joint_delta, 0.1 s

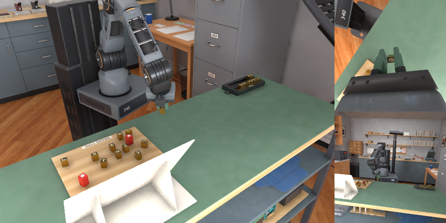R joints 23 26 101 17 79 28, 433 -100 963, -27 42 -87, 85 53 -1, 19. Torso joints 469. Base. Camera 975 -764 1442, -53 67 -51, 79 61 -2

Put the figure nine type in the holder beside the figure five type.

R425474541562448596481 B500500500
